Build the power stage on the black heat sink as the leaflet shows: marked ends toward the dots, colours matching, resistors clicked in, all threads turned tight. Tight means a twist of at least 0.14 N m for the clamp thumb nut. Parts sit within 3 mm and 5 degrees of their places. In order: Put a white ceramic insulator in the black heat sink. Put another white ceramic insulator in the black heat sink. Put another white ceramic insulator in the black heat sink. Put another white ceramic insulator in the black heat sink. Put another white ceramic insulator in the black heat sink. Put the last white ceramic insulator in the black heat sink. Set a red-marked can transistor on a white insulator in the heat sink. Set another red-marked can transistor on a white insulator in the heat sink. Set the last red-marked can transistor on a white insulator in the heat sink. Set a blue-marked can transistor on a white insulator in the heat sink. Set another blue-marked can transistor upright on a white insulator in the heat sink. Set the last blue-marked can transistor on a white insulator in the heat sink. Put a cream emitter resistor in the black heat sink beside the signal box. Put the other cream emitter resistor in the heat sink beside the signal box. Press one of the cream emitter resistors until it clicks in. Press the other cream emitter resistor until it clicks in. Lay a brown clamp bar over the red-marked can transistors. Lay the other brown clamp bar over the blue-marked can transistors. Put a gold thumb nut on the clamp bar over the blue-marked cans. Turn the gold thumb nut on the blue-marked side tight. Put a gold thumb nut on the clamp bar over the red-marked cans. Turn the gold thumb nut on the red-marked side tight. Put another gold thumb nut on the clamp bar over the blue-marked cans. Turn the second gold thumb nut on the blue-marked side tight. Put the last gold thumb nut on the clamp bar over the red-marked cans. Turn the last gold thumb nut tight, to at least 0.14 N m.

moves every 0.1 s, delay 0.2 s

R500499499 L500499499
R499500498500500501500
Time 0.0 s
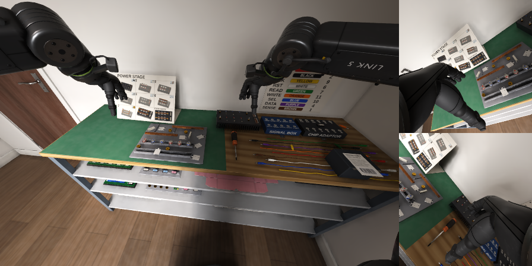C541 R540552351500600500487500599081t513490603i518589604m503590605r489590602l476588586e603514281 L438548343500600500513500401081t513510603i518411604m503410605r489410602l476412586e393510261

R495501496498500504500
R487503493496501510500
R477504489492503518500e500503502
R467504484488505526500e501504503
R458502479483507535500e502506503
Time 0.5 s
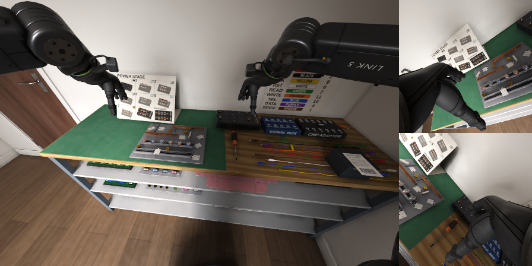C541 R538553350493600497488502599081t513490603i518589604m503590605r489590602l476588586e604515281 L438548343500600500513500401081t513510603i518411604m503410605r489410602l476412586e393510261

R451496475477510543500e504510504
R446487473471514550500e505512504
R446475474464518555500e506514504
R449464478457522560500e506515504
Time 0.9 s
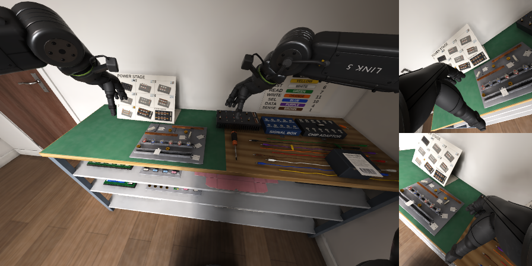C541 R522553343453586480493519598081t513490603i518589604m503590605r489590602l476588586e605517282 L438548343500600500513500401081t513510603i518411604m503410605r489410602l476412586e393510261

R457453487449527564500e507517504
R470445500440531566500e508518503
R486445515432534567500e508519503
R504452531425536567500e508520502
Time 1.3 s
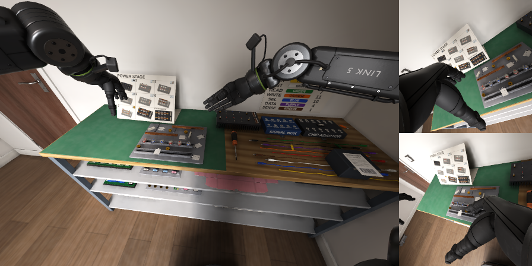C541 R503539336407521471489560579081t513490603i518589604m503590605r489590602l476588586e607522283 L438548343500600500513500401081t513510603i518411604m503410605r489410602l476412586e393510261

R521467545419538566500e508521502
R537489555414539566500
R548513557410540565500e508518500
R555536552408542564500e506515500
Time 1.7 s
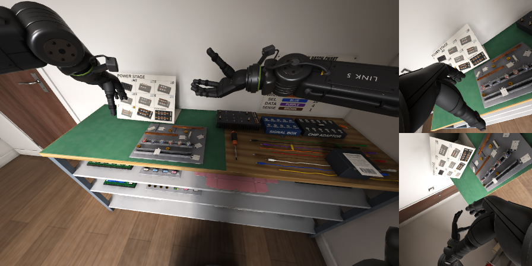C541 R505521349421446530451584522081t513490603i518589604m503590605r489590602l476588586e610528283 L438548343500600500513500401081t513510603i518411604m503410605r489410602l476412586e393510261

R555553541407545564500e503509501
R552561525409547563500e500502501
R543557508416549561500e496493502
R534545494426550556500e493488503
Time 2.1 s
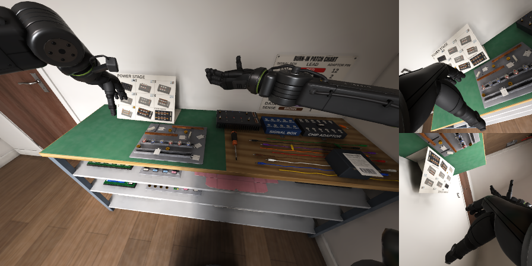C541 R524534368489488599404528493081t513490603i518589604m503590605r489590602l476588586e611532283 L438548343500600500513500401081t513510603i518411604m503410605r489410602l476412586e393510261

R525531485437550550500e491485504
R518519479447549543500e490482503
R512509477456547537500e489480502
R509502476463545531500e489480501
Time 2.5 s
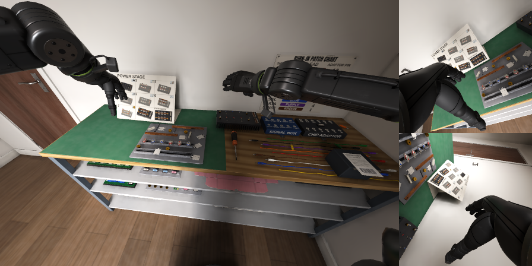C541 R537552366521571567414480547081t513490603i518589604m503590605r489590602l476588586e609528284 L438548343500600500513500401081t513510603i518411604m503410605r489410602l476412586e393510261

R506498476469541526500e490482501
R504496478475536521500e491484500
R503495481480530516500e492486500
R502495484485524511500
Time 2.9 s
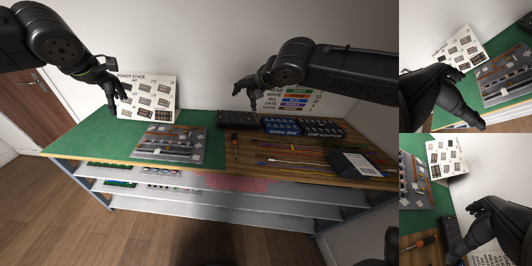C541 R540554357511597521457486589081t513490603i518589604m503590605r489590602l476588586e606522284 L438548343500600500513500401081t513510603i518411604m503410605r489410602l476412586e393510261

R501495488489518508500
R501496492493511505500
hold
hold
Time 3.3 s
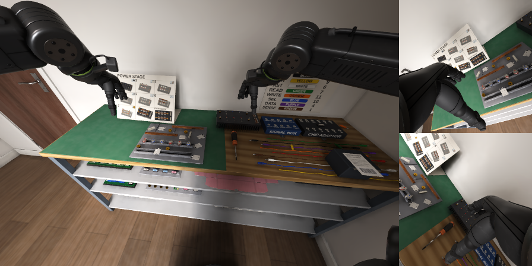C541 R540553352501600502485498599081t513490603i518589604m503590605r489590602l476588586e605519284 L438548343500600500513500401081t513510603i518411604m503410605r489410602l476412586e393510261

hold
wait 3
R500499497
hold
hold
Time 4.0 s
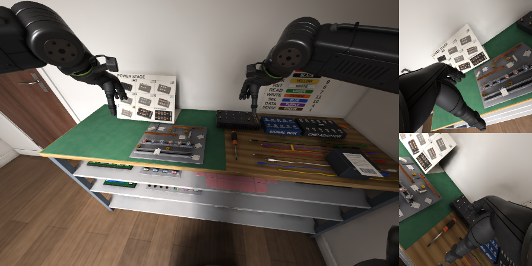C541 R540552351500600500487500599081t513490603i518589604m503590605r489590602l476588586e605519284 L438548343500600500513500401081t513510603i518411604m503410605r489410602l476412586e393510261

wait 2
Rm500498500
Ri498500500m500484499r500491501l500498501
Ri497500500m500463488r500464495l502480506
Ri496500500m501453468r502446473l505455497
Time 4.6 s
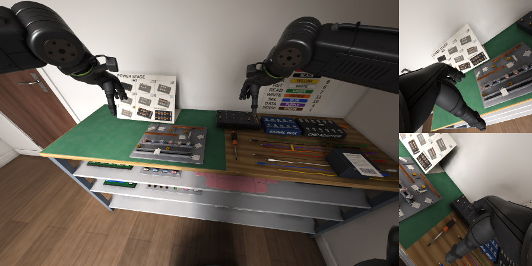C541 R540552351500600500487500599081t513490603i517589604m503585605r490588602l476587586e605519283 L438548343500600500513500401081t513510603i518411604m503410605r489410602l476412586e393510261

Ri497500500m502464463r502456456l506448473
Rm501484473l504466460
Ri499500500m501496488
Rm500499494l500500488
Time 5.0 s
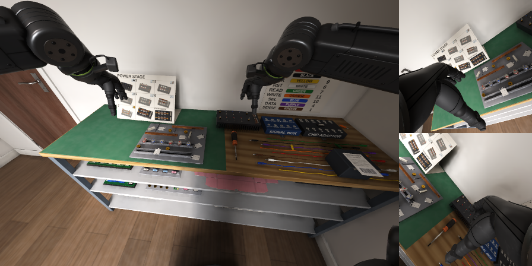C541 R540552351500600500487500599061t513490603i513589604m505537569r491533564l482532565e605519283 L438548343500600500513500401081t513510603i518411604m503410605r489410602l476412586e393510261

Rm500500496r500500498l501500498
Rm500500497r500500498l500500498 B501502498
B503508494
Rr500500498l500500499 B506516488
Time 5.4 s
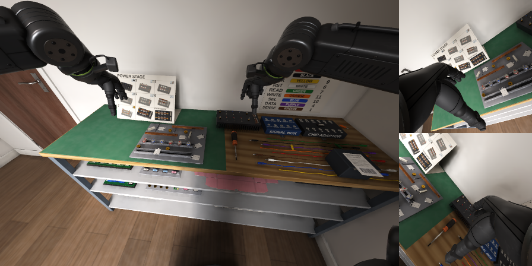C541 R540552351500600500487500599061t513489603i513589604m505537563r491533558l482532552e605519283 L438548343500600500513500401081t513510603i518411604m503410605r489410602l476412586e393510261

Rl500501499 B509525482
L495501499 B513532477
Rr500501499 B516539472
B518545467
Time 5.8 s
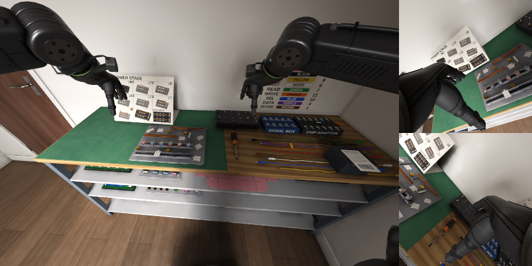C540 R540552351499600500487500599061t513489603i513589604m505537563r491533557l482533550e604519284 L437548343500600500513500401081t513510603i518411604m503410605r489410602l476412586e392510261

B520550462
B523555459
B525559456
B526561454
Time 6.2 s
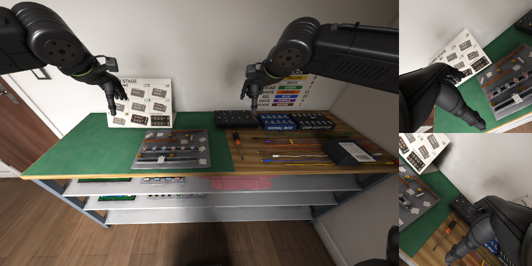C540 R540552351499600500487500599061t513489603i513589604m505537563r491534556l482533550e604519284 L438548343500600500513500401081t513510603i518411604m503410605r489410602l476412586e392510261

B526563453
B527564453
B527563452
B526562453
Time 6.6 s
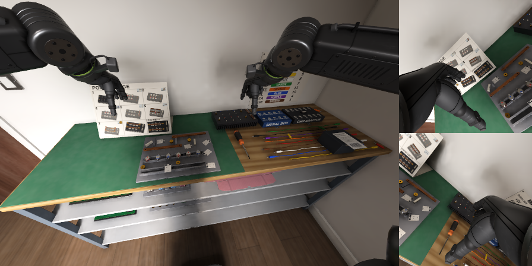C541 R540552351500600500487500599061t513489603i513589604m505537563r491534556l482533550e605519284 L438548343500600500513499401081t513510603i518411604m503410605r489410602l476412586e393510261

B525560455
B524557458
B522553461
B519548464
